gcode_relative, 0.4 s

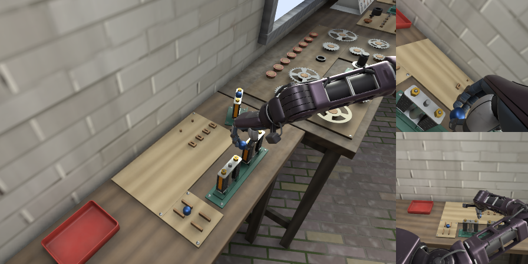R 552 -160 1010, 0 0 -100, 98 21 0, 14, tips 13 26 105, 20 51 105, 5 53 105, -9 35 47, -18 35 43. Base. Camera 263 254 1536, 53 -47 -70, -66 -75 1

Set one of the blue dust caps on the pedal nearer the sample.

G91 G1 X16.3 Y-67.7 Z-17.8 A0.1 B0.1 C-0.8 S0.0
